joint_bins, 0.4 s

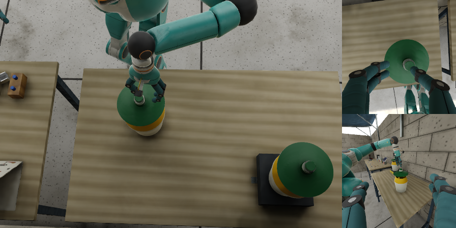R joints 22 51 20 131 122 -62 57, 346 -157 387, 20 98 -7, 98 -19 3, 126, tips 0 -75 146, 12 74 147, -12 74 147. L joints 97 91 -67 112 -80 90 -34, 447 336 302, 18 3 -98, 19 -98 1, 44, tips 0 33 148, 12 -28 146, -12 -28 147. Torso joints 470. Base. Camera 769 611 1318, -27 -17 -95, -41 91 -4

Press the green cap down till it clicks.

129 128 127 127 128 128 128 255 128 128 128 128 128 128 128 128 128 139 158 145 214 113 116 191 82 128 126 126 128 128 128 128 128 128 128 128 128 128
